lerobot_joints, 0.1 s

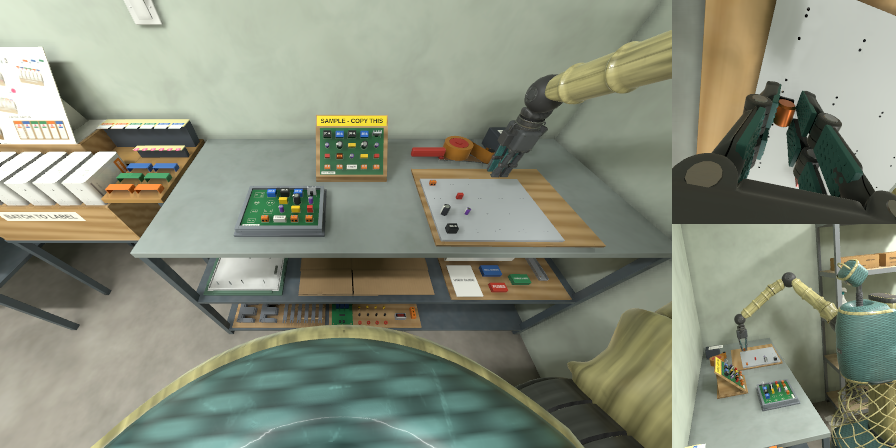R joints 147 40 -2 91 -40 -55 94, 725 -591 85, 0 -1 -100, -100 8 0, 19. Torso joints 509. Base. Camera 127 -7 554, 65 -5 -76, -7 -100 0
{"j1.pos": 146.9, "j2.pos": 40.1, "j3.pos": -1.9, "j4.pos": 90.9, "j5.pos": -40.0, "j6.pos": -55.2, "j7.pos": 93.7, "grip.pos": 17, "t1.pos": 509.4, "forward.pos": 0.0, "left.pos": 0.0, "turn_left.pos": 0.0}

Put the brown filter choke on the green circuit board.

{"j1.pos": 148.8, "j2.pos": 38.3, "j3.pos": -1.6, "j4.pos": 93.3, "j5.pos": -39.3, "j6.pos": -55.6, "j7.pos": 95.7, "grip.pos": 0, "t1.pos": 510.1, "forward.pos": 0.0, "left.pos": 0.1, "turn_left.pos": 0.0}
